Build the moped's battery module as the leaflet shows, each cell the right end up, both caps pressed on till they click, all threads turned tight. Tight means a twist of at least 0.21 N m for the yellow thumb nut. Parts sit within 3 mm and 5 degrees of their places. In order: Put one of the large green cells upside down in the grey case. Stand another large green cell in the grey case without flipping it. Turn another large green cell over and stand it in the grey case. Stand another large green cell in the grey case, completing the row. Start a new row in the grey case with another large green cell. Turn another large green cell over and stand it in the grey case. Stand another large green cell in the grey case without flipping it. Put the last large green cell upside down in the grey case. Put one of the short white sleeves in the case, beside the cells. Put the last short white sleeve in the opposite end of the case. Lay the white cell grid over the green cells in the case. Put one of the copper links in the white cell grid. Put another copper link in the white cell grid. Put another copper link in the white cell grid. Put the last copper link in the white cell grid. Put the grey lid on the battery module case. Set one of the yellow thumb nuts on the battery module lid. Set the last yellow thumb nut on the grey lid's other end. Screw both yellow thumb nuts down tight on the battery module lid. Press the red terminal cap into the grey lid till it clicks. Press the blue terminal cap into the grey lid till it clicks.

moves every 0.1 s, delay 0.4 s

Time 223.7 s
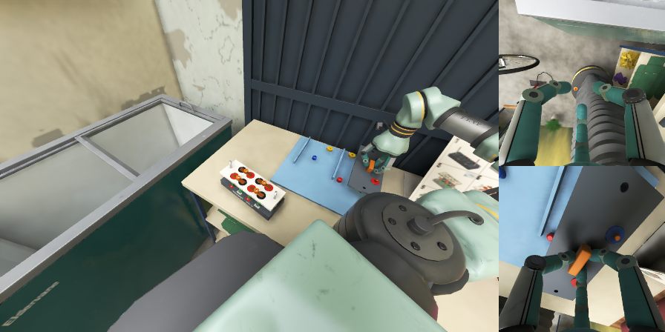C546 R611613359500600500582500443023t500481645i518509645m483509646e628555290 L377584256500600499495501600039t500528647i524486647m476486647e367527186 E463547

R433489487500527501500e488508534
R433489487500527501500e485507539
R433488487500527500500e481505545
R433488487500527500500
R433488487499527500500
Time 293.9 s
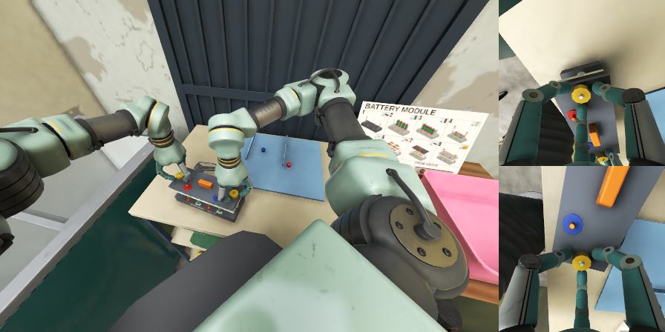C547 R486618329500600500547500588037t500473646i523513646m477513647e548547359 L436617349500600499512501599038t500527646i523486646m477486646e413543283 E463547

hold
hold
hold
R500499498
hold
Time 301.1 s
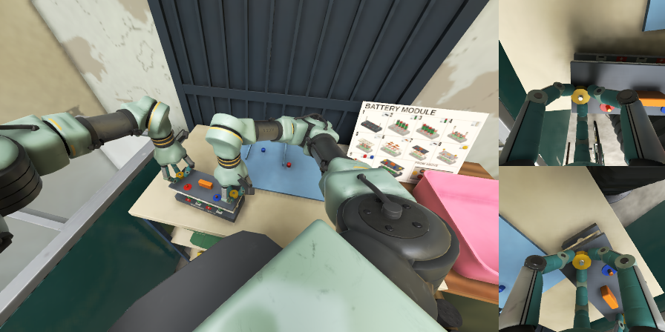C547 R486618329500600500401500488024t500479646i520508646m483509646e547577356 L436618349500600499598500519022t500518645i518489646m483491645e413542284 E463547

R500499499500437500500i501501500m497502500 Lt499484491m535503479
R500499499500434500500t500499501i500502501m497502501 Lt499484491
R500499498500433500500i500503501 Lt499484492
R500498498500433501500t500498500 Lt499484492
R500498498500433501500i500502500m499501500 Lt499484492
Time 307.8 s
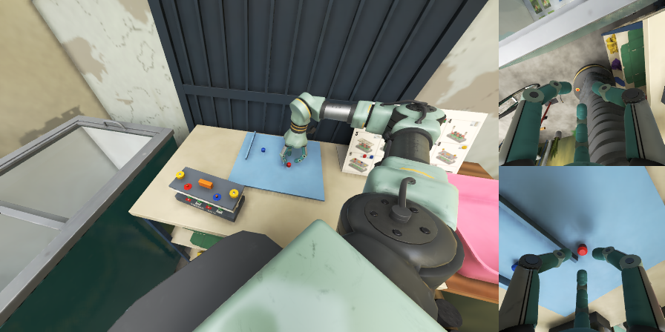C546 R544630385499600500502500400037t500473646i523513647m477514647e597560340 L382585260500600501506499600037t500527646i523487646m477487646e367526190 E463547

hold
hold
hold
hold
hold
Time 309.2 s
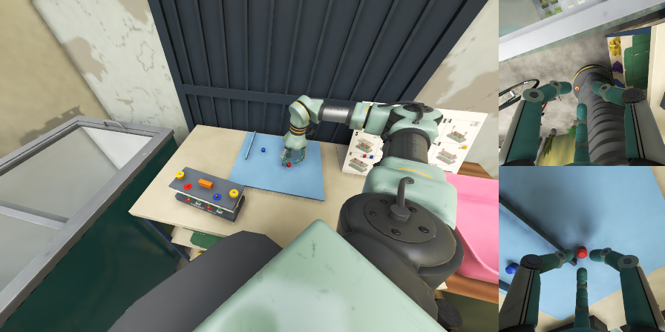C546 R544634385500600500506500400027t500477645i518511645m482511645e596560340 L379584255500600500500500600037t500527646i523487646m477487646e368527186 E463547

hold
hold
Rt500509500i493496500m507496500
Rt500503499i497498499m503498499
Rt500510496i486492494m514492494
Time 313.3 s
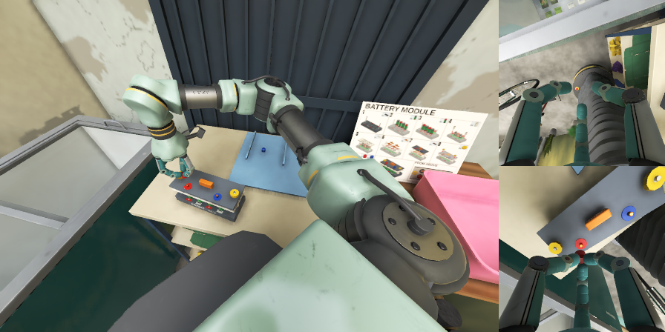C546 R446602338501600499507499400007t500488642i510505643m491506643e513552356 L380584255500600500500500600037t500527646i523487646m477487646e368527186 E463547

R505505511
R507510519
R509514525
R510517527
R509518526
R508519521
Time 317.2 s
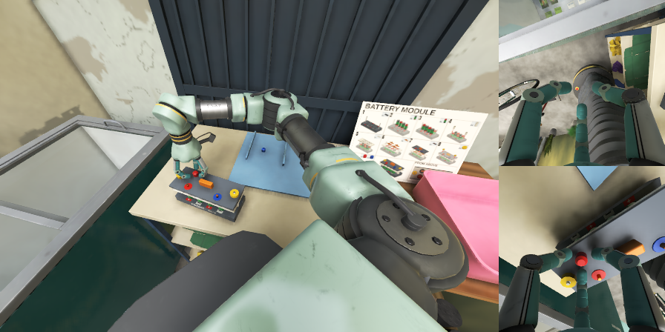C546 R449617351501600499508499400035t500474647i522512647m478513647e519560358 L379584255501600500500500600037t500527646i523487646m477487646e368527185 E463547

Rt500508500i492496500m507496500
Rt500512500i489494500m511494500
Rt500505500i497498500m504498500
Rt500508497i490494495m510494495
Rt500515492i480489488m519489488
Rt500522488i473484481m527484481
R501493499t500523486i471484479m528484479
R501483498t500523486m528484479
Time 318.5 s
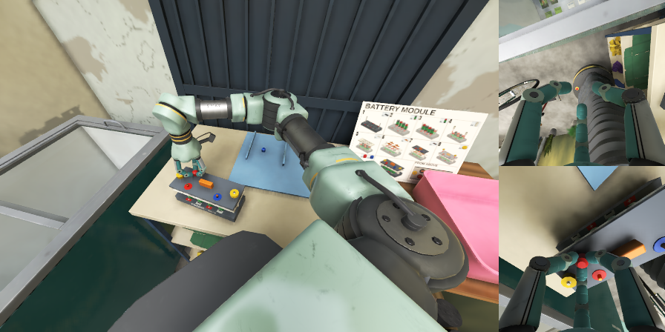C546 R449616351501600499508499400013t500485645i513507645m487507645e519559358 L379584255501600500500500600037t500527646i523487646m477487646e368527185 E463547

hold
R499496492
hold
hold
hold
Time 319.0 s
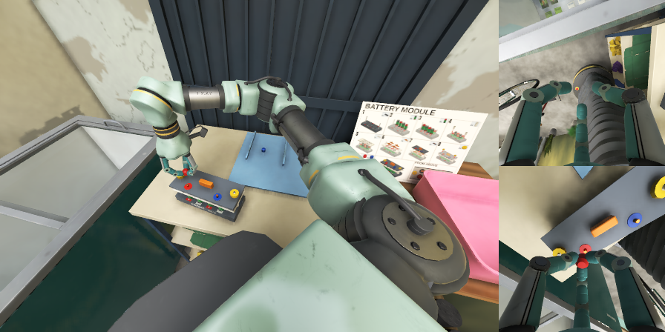C546 R446604340501600500508500400013t500486645i513507645m488507645e514552357 L379584255501600500500500600037t500527646i523487646m477487646e368527186 E463547

R501509498
R500519498
R501529499
R501531500
R501527500
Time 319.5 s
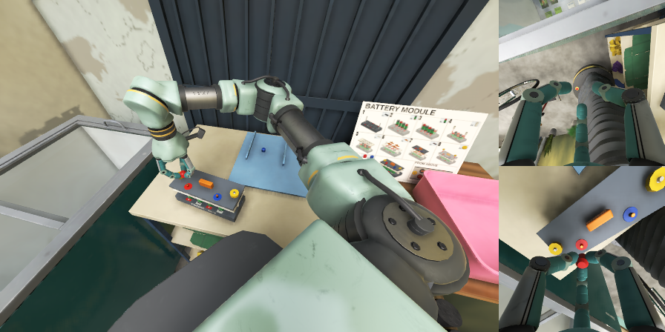C546 R446603338501600499508499400013t500486645i513507645m488507645e513552356 L379584255501600500500500600037t500527646i523487646m477487646e368527186 E463547

R501521499
R501516499
R502513499
R502512499
R502511499
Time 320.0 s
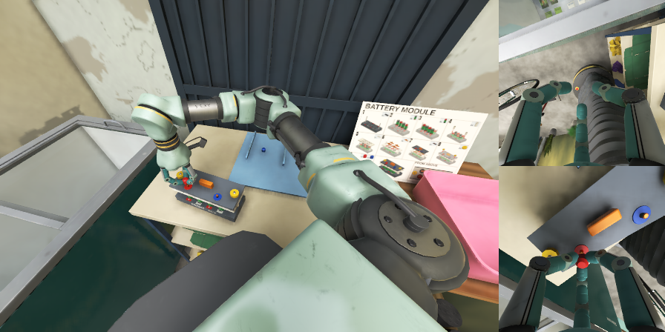C546 R445612338501600499508499400013t500486645i513507645m488507645e513558356 L379584255501600500500500600037t500527646i523487646m477487646e368527186 E463547

Ri471484478m527485480
hold
hold
hold
R502503500
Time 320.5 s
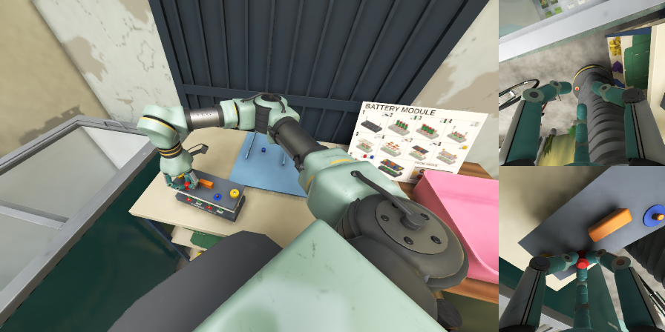C546 R445617338501600499508499400012t500486645i513507645m488507645e513562356 L379584255501600500500500600037t500527646i523487646m477487646e368527185 E463547

R502499500
R502496500
R502494499
R502493499
hold
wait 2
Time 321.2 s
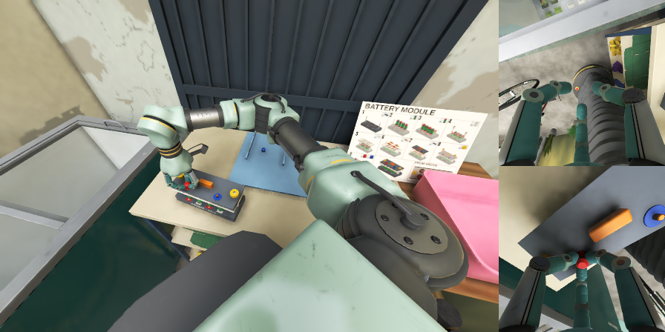C546 R445618338501600499508499400012t500486645i513507645m488507645e513562356 L379584255501600500500500600037t500527646i523487646m477487646e368527186 E463547

hold
Rt500512494i483491490m515492491
Rt500501500i499500500m501500500
Rt500499500i501501500m499501500
Rt500498499i502501499m498501499
Rt500497499i503501499m498501499
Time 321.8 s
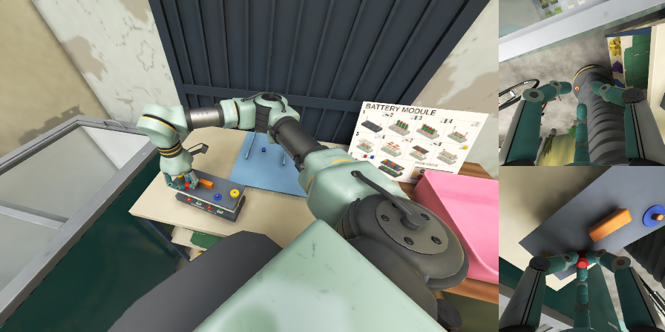C546 R445617338501600499508499400013t500486645i514507646m488507645e513561356 L380584255501600500500500600037t500527646i523487646m477487646e369527185 E463547

Rt500495500i505503500m495503500
Rt500494501m495503501
Rt500496501i503503501
R502494500m498501501
R502484500
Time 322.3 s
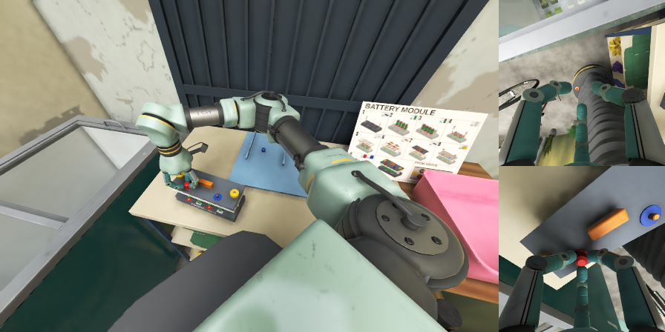C546 R445616338501600499508499400021t500481645i517508646m485509645e513561356 L380584255501600500500500600037t500527646i523487646m477487646e368527185 E463547

R508474506e505488502
R518468517m499500500
R531474529
R541488540
R548504545
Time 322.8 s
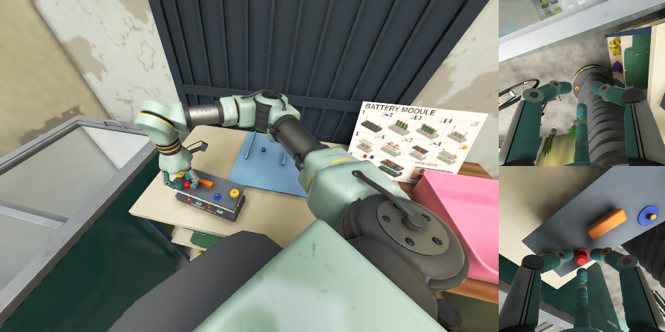C546 R445614338501600499508499400031t500476646i520512647m480512646e513560356 L379584255501600500500500600037t500527646i523487646m477487646e368527185 E463547

R550514548
R551517549
R551517549
R551517549
R551518548
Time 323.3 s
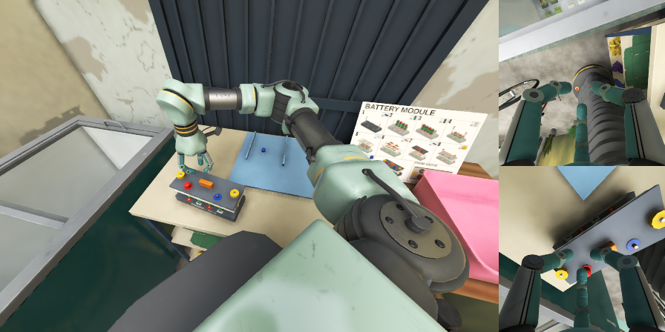C546 R458608351501600499508499400031t500476646i520512647m479512646e525555359 L380585255501600500500500600037t500527646i523487646m477487646e368527186 E463547

R551518549
R551518549
R551518549
R551517548
R551517548
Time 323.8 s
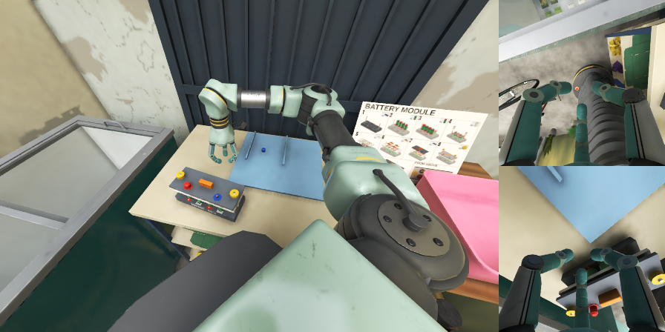C546 R477616370501600499508499400031t500476646i520512647m479512646e545558360 L379585255501600500500500600037t500527646i523487646m477487646e368527185 E463547

R551517548
R550517548
R550517548
R545515544
R538512536
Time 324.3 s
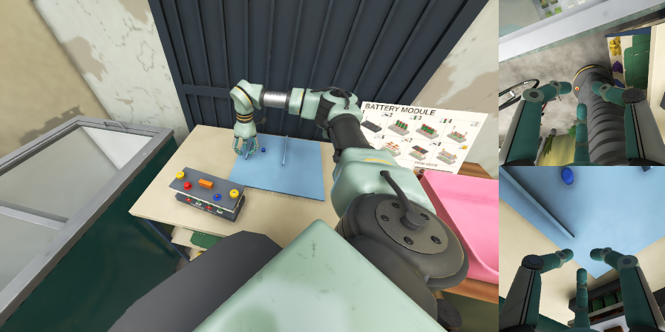C546 R496623390501600499508499400031t500476646i520512647m479512646e558560358 L379584255500600500500500600037t500527646i523487646m477487646e368527185 E463547

R527508524
R515504513
hold
hold
hold
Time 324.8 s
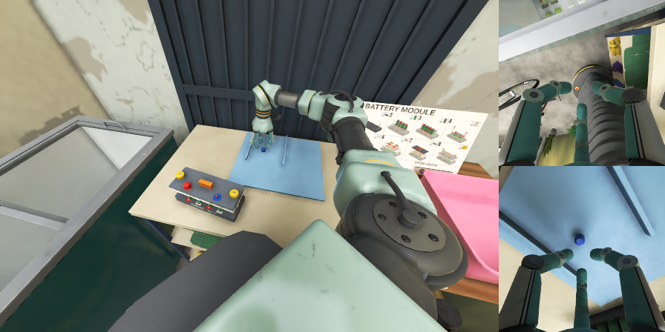C546 R513630407500600499508499400031t500476646i520512647m479512646e562562357 L379584255500600500500500600037t500527646i523487646m477487646e368527185 E463547

hold
hold
hold
R499498498
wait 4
R501507499501500501500t500499500i501501500m499501500
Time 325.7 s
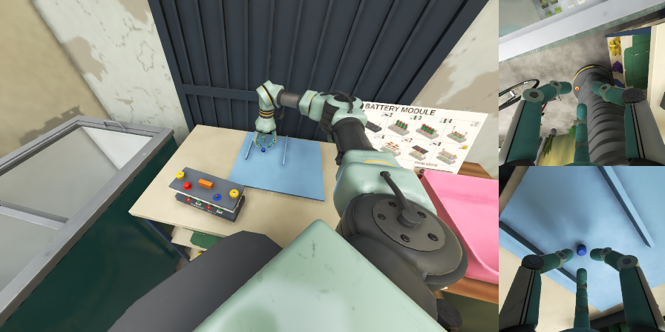C546 R516631410501600499508499400031t500476646i520512647m479512646e562562357 L379584255500600500500500600037t500527646i523487646m477487646e368527185 E463547

R501515500
R501522499t500499500
R501523499
R500517499
hold
hold
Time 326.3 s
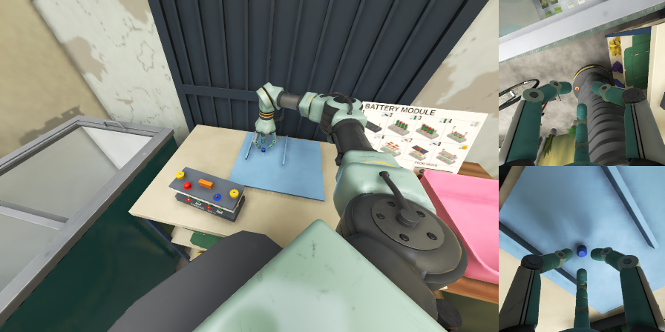C546 R516633410500600500508500400033t500476646i521512647m478512646e562563357 L379584255500600500500500600037t500527646i523487646m477487646e368527185 E463547

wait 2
Rt500508500i493496500m507496500
Rt500512500i490494500m510494500
Rt500503499i497498499m503498499
Rt500510495i486492493m514492493
Rt500505498i493496497m507496497
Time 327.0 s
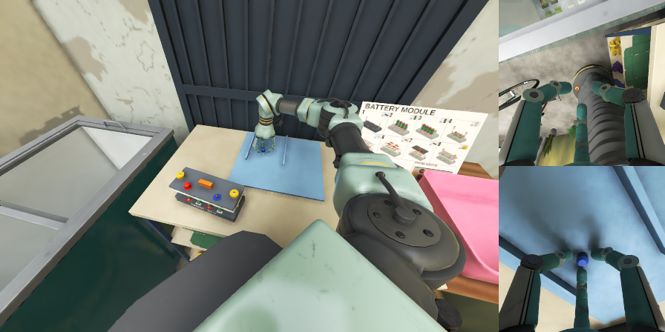C546 R516639410500600500508500400034t500475646i521512647m478513646e561567357 L379584255500600500500500600037t500527646i523487646m477487646e368527185 E463547

Rt500514495i483490491m517490491
Rt500522488i473485481m527485481
Rt500524486i470483478m530483478
R500493498i472484478m529484478
R499484495t500522487i473484479m528484479
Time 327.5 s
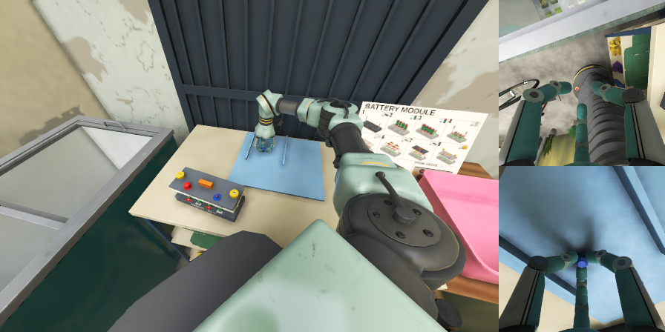C546 R516639410500600500508500400015t500484645i514508646m486508645e561567357 L379584255500600500500500600037t500527646i523487646m477487646e368527185 E463547

R493474486500501500500i473485480m527485480
R485468471
R477467455500502500500
R472470445t500521488i474485481m527485481
R469473439500502500500
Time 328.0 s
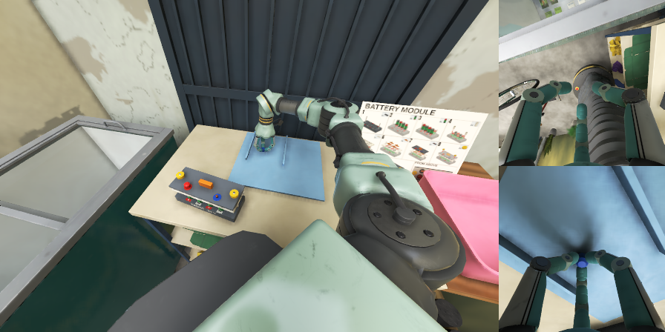C546 R516638409500600500508500400013t500486646i513507646m487507646e562566357 L379584255500600500500500600037t500527646i523487646m477487646e368527185 E463547

R468475438
R467476437499502500500
R467477437499502500500
R467477436
R467477436499502500500
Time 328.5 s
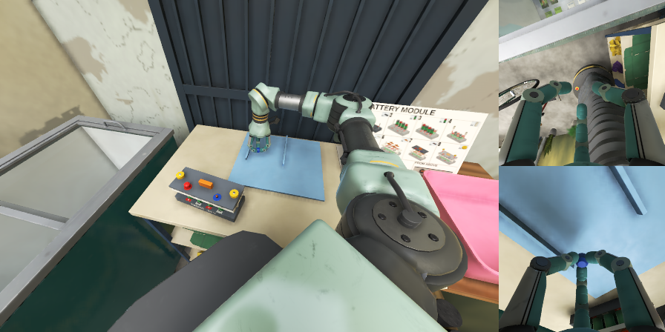C546 R507626394500600501506501400013t500486646i513507646m487508646e567561356 L379584255500600500500500600037t500527646i523487646m477487646e368527185 E463547

R467476437
R467476437500502500500
R468476437500502500500
R468477437t500520488i474486482
R468477437499502501500
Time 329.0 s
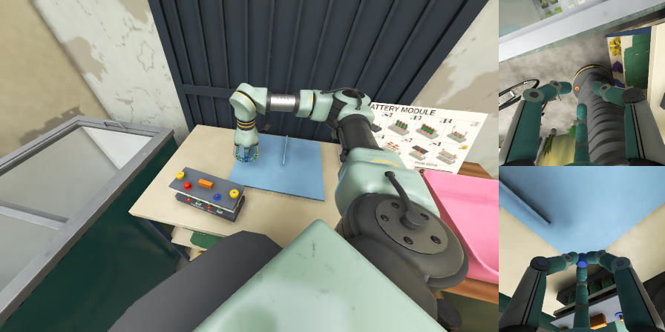C546 R494618370500600501504501400013t500486646i513507646m487508646e564559357 L379584255500600500500500600037t500527646i523487646m477487646e368527186 E463547

R468477438
R471479444499502500500
R476482453
R484487467
R492492481
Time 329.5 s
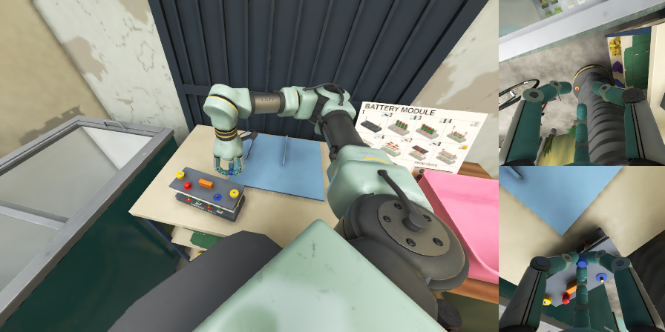C546 R481609345500600501501501400013t500486645i512507646m487508646e550557360 L379585255500600500500500600037t500527646i523487646m477487646e368527186 E463547

hold
hold
R501499499
hold
R501501499
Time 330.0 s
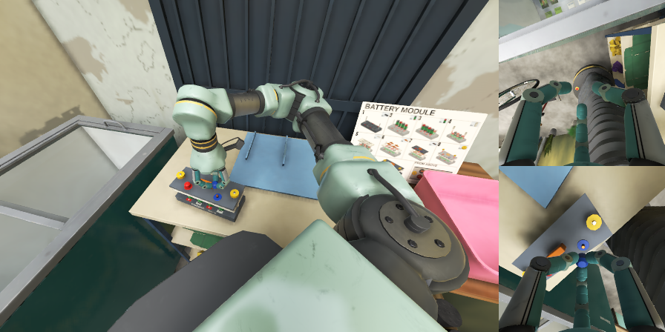C546 R472602328500600501499501400013t500486645i512507646m486508646e534555360 L379585255501600500500500600037t500527646i523487646m477487646e368527186 E463547

R501509500
R502519501
R503527501
R503530501
R502527500
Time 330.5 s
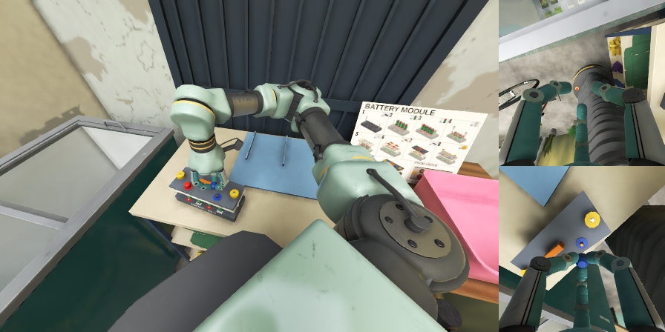C546 R472602328500600500499500400013t500486645i512507646m486508646e533555360 L379585255501600500500500600037t500527646i523487646m477487646e368527186 E463547

R501521500
R501516499
R501513500
R502512500
R502511500
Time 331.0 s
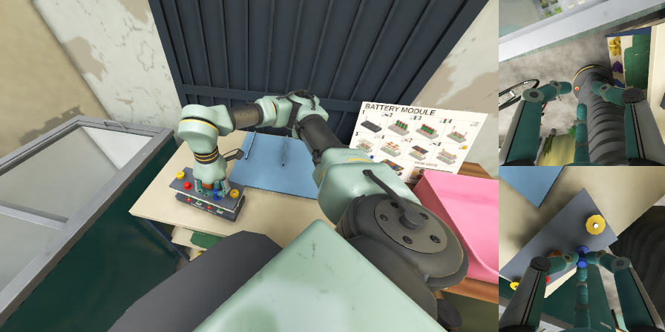C546 R472613328500600500499500400013t500486645i512507646m486508646e534561360 L379585255501600500500500600037t500527646i523487646m477487646e368527186 E463547

hold
Rt500521488i473485480m528485480
hold
hold
R501503500
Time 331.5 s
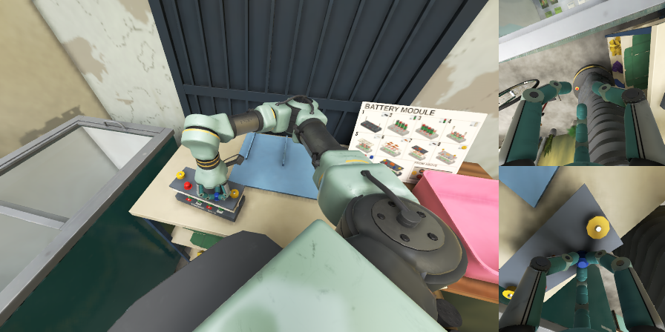C546 R472617328500600500499500400013t500486645i512508646m487508645e535565360 L379585255500600500500500600037t500527646i523487646m477487646e368527186 E463547

R501500500t500522487i472484479m528484480
R501497500
R501494500
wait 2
R501495499
Rt500521488i473484480m528484480
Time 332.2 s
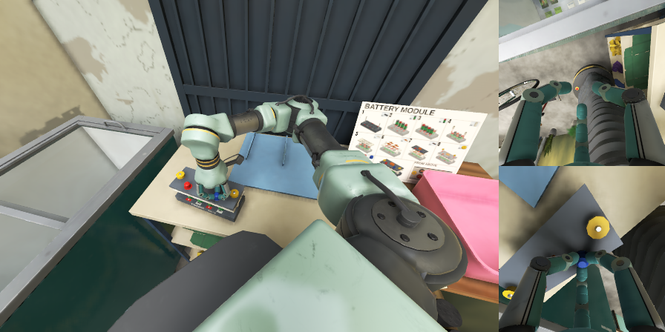C546 R472617328500600500499500400013t500486645i512508646m487508645e534564360 L379585255501600500500500600037t500527646i523487646m477487646e368527186 E463547

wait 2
Rt500511495i486492492m515492492
Rt500500499i499500500m501500500
Rt500499500i501501500m499501500
Rt500498499i502501499m498501499
Rt500497500i502501499m497501499
Rt500494500i505503500m495503500
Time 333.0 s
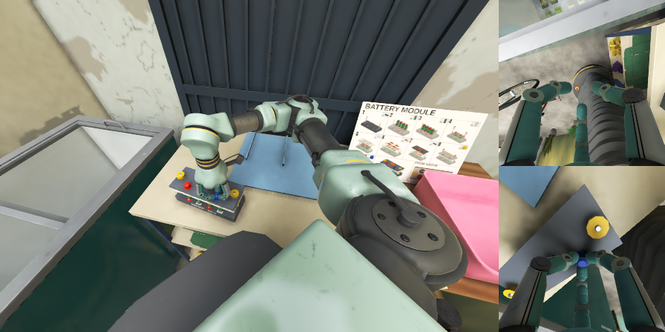C546 R472616328500600500499500400014t500486646i513508646m486508646e535564360 L379584255501600500500500600037t500527646i523487646m477487646e368527185 E463547

Rt500494501
hold
Rt500498500i502501500
Rt500498500
R502495500
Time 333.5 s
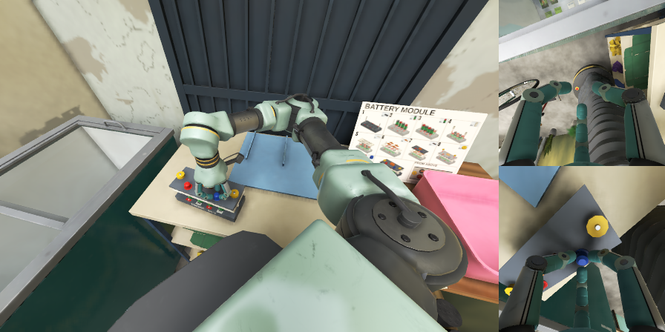C546 R472616328500600500499500400025t500480646i518510646m482511646e534564360 L379585255501600500500500600037t500527646i523487646m477487646e368527186 E463547

R502487500
R501473500
R501458499
R501447499
R501441499
R501445499
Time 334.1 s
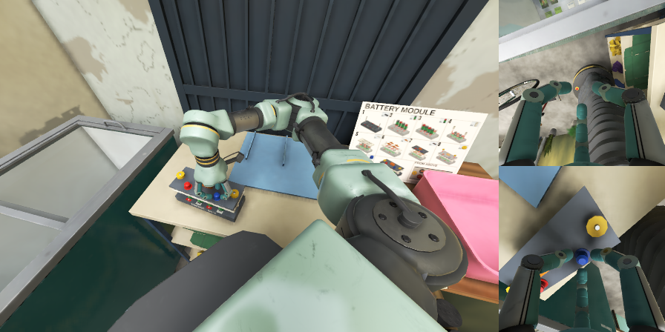C546 R472615328500600500499500400031t500476646i520512646m480512646e534563360 L379585255501600500500500600037t500527646i523487646m477487646e368527186 E463547

R501454499
R501467499
hold
hold
hold
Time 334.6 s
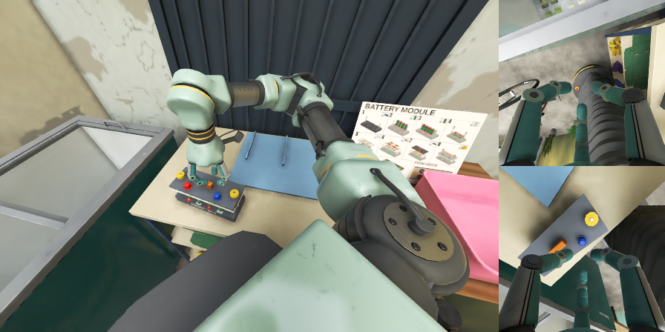C546 R472594328500600500499500400031t500476646i520512646m480512646e533551360 L379585255501600500500500600037t500527646i523487646m477487646e368527186 E463547

hold
hold
hold
R502499500
R503499500
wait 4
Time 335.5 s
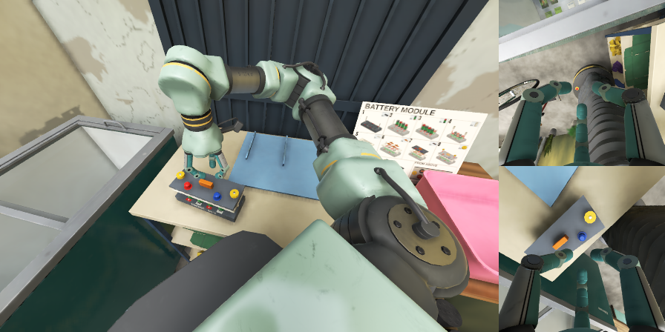C546 R472588328500600500499500400031t500476646i520512646m480512646e533545360 L379585255501600500500500600037t500527646i523487646m477487646e368527186 E463547

hold
hold
hold
hold
hold
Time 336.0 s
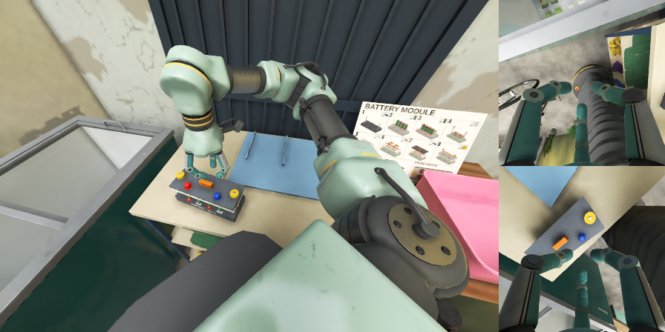C546 R473588328500600500499500400031t500476646i520512646m480512646e533545360 L379585255501600500500500600037t500527646i523487646m477487646e368527186 E463547

hold
hold
hold
hold
hold
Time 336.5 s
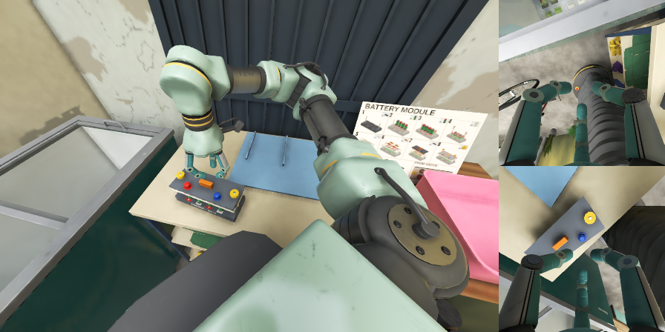C546 R473588328500600500499500400031t500476646i520512646m480512646e533545360 L379585255501600500500500600037t500527646i523487646m477487646e368527186 E463547

done
